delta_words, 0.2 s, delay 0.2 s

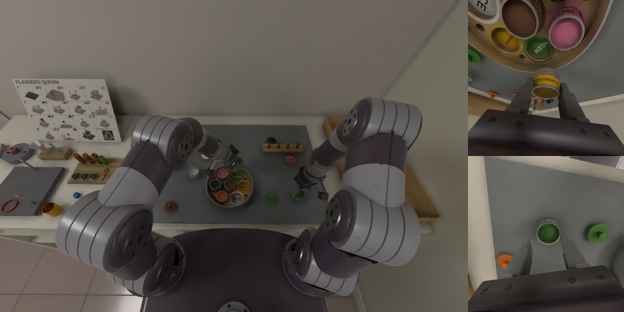R 280 707 329, 0 100 1, -94 0 -33, 52. L 13 681 446, 41 86 30, -57 -1 82, 46. Base. Head 0 55. Camera 788, 0 82 57, 100 0 0

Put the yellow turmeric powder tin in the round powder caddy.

R near 1 L right 23 down 4 near 82 cw 13 close 10
